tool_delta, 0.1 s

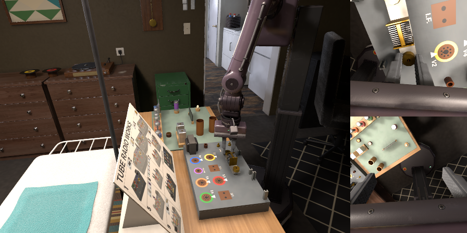R 71 21 1226, 0 100 0, 37 0 93, 110. L 182 516 686, 0 100 0, -98 0 20, 20. Base. Camera 595, -2 46 89, 100 5 0

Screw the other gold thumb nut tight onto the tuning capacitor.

R500499500 L500500502500500500510 B500500500
